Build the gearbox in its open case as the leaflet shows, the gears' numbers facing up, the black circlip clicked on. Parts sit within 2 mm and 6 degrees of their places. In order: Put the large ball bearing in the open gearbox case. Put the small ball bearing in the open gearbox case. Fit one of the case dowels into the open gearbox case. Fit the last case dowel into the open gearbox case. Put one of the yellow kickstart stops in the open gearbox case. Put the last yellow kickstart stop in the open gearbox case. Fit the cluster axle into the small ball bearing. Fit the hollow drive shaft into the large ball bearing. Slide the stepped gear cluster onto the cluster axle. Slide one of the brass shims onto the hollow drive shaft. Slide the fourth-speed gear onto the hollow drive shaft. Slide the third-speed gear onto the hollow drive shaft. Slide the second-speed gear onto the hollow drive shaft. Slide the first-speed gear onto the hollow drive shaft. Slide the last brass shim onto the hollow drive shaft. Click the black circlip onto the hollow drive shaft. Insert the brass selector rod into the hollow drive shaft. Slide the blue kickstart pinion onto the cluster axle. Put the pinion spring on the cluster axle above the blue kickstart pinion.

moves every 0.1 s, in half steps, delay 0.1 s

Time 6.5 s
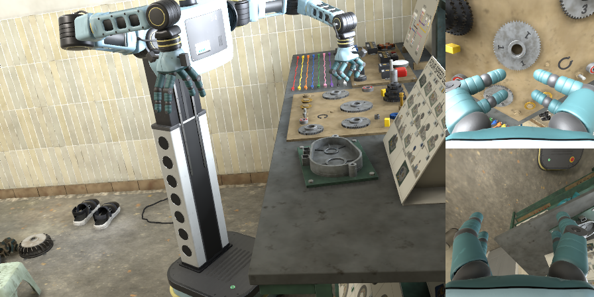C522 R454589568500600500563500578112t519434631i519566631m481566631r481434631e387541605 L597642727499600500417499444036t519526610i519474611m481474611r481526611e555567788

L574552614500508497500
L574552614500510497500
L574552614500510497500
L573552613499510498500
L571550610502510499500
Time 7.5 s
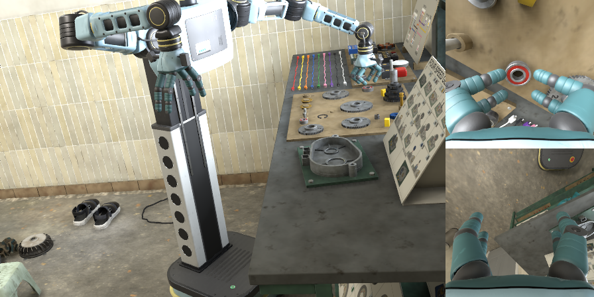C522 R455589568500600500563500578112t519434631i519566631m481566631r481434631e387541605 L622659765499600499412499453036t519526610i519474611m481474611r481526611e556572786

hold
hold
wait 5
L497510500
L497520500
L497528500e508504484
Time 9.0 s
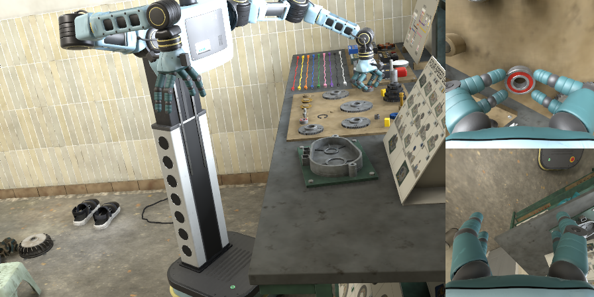C522 R455589568500600500563500578112t519434631i519566631m481566631r481434631e387541604 L622665765500600500412500453036t519526610i519474611m481474611r481526611e557574784

hold
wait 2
Lt500497498i500503498m500503498r500497498
hold
Lt500496499i500503499m500503499r500496499
Lt500495500i500505500m500505500r500495500
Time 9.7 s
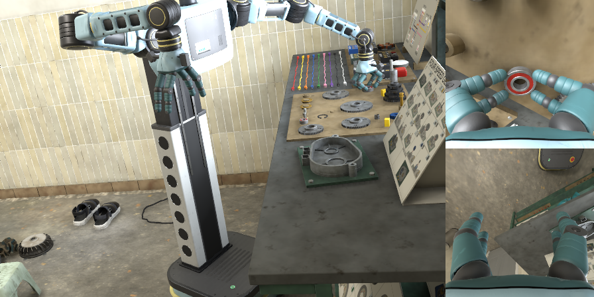C522 R454589568500600500563500578112t519434631i519566631m481566631r481434631e387541604 L622665765500600500412500453030t519523609i519476609m481476609r481524609e557574783

Lt500495500i500505500m500505500r500495500
Lt500501500i500500499m500505500r500499500
Lt500499499i500503498m500502498r500497498
Lt500497498i500505497m500503497r500496497
hold
L497496500
L496490498t500496498m500504498r500496498
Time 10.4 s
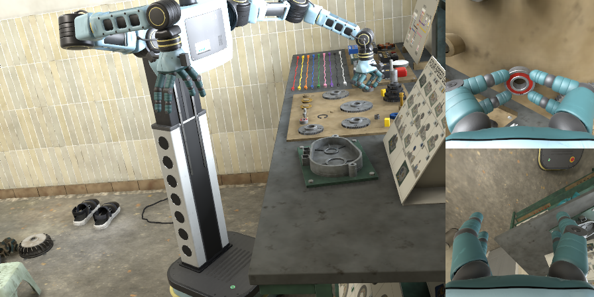C522 R454589568500600500563500578112t519434631i519566631m481566631r481434631e387541604 L622665765500600500412500453025t519520609i519479608m481480608r481520608e557573784

L492480483500504500500i500505498m500505498r500495498
L485472464498508501500t500496498i500506498r500494498
L474464432498514501500t500495498i500507497m500507497r500494497
L463460408500518500500t500495497i500508496m500507496r500493496
L456460390500522500500i500509495m500508495
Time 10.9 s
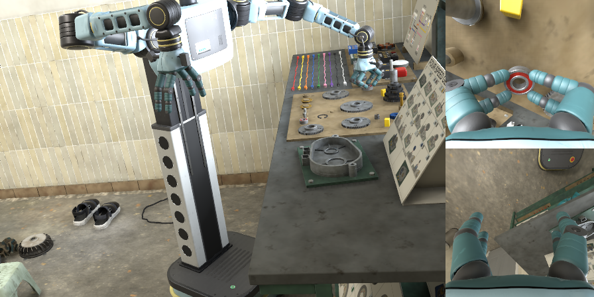C522 R455589568500600500563500578112t519434631i519566631m481566631r481434631e387541604 L619660755500600500409500459024t519520609i519479609m481480609r481520609e557571785

L453460382500522500500t500494497m500509495r500492496
L454462380498524501500t500494496i500510494m500510494r500491495
L456464385498522501500t500493496i500511494
L462470403500518500500
L469476426500514500500i500512493m500512493r500489494
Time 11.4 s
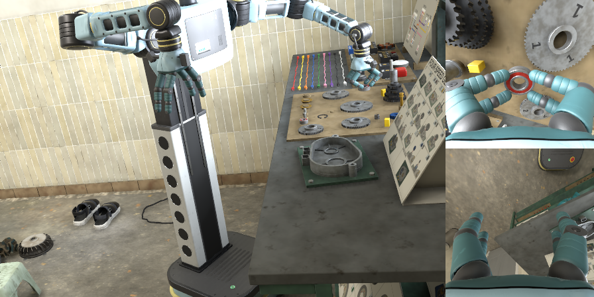C522 R454589568500600500563500578112t519434631i519566631m481566631r481434631e387541604 L610653732500600500404500474024t519520609i519479609m481480609r481520609e559570782

L480484455t500492495i500513492m500512492r500489493
L489492478498506501500
L495496494
hold
hold
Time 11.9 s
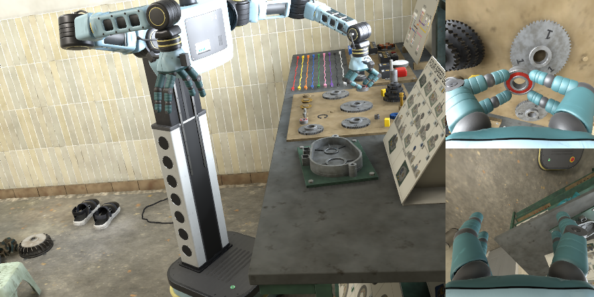C522 R454589568500600500563500578112t519434631i519566631m481566631r481434631e387541604 L608651726500600500402500478024t519520609i519479609m481480609r481520609e560570780

hold
B501498500
B502492500
B505483500
B508473501
B510464501
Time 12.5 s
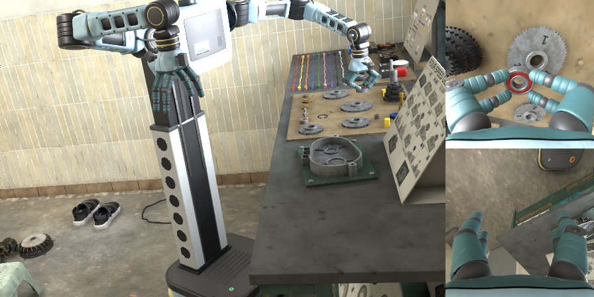C522 R452588563500600500563500578112t519434631i519566631m481566631r481434631e384541598 L606651720500600499402500478024t519520609i519479609m481480609r481520609e557570774

B512457501
B514450501
B515445502
B517441502
B518438501
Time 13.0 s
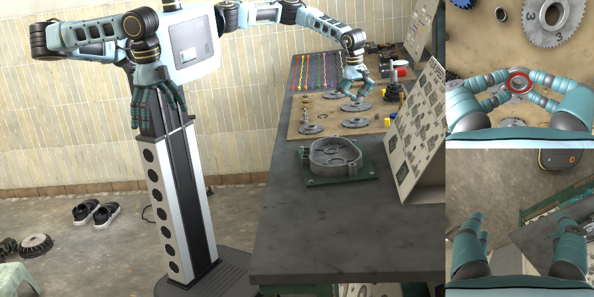C522 R441589536500600500563500578112t519434631i519566631m481566631r481434631e374541571 L594651694500600500403500477024t519520609i519479609m481480609r481520609e545570748

B518436501
B518435502
B518436502
B517439501
B516443501
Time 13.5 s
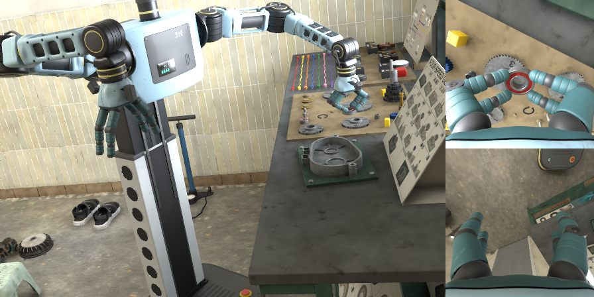C522 R428589501500600500562500578112t519434631i519566631m481566631r481434631e360541537 L579651661500600500403500477024t519520609i519479609m481480609r481520609e531570715

B515448501
B513454501
B511461501
B509469501
B507477501
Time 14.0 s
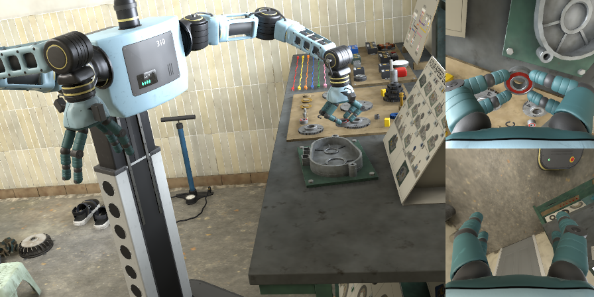C522 R419589479500600500562499579112t519434631i519566631m481566631r481434631e351541514 L570651639500600500403500476024t519520609i519479609m481480609r481520609e521570693

B504486501
hold
hold
L491500479500506500500 B500500500
L480498445500510500500
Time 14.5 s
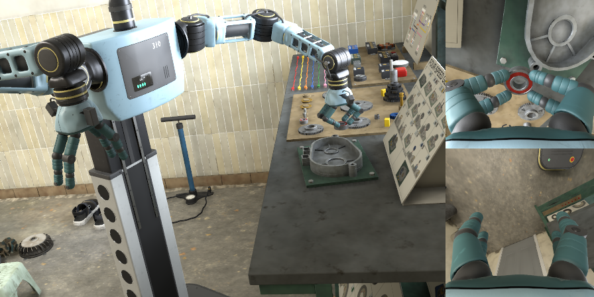C522 R418589476500600500562500579112t519434631i519566631m481566631r481434631e350541511 L569651636500600500403500477024t519520609i519479609m481480609r481520609e520570689

L467494404500518500500
L459494380500522500500
L455494368500526500500
L454498367499526498500
L456508370499526498500
